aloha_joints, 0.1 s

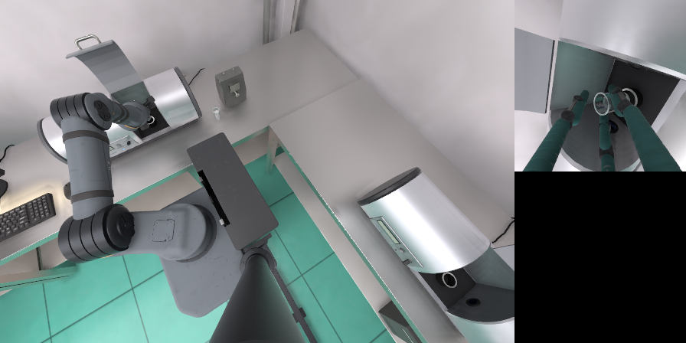R joints 28 76 72 80 -21 -28 -125, 102 -717 213, 1 -78 -63, -86 31 -40, 46. Torso joints 872. Base. Head -120 69. Camera -88 120 960, -18 -31 -93, -86 51 0
[0.490, 1.319, 1.249, 1.401, -0.361, -0.496, -2.186, 0.36, 0.872, 0.000, 0.000, 0.000, -2.101, 1.200]

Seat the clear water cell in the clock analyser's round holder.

[0.489, 1.320, 1.277, 1.383, -0.348, -0.506, -2.196, 0.30, 0.872, 0.000, 0.000, 0.000, -2.100, 1.200]
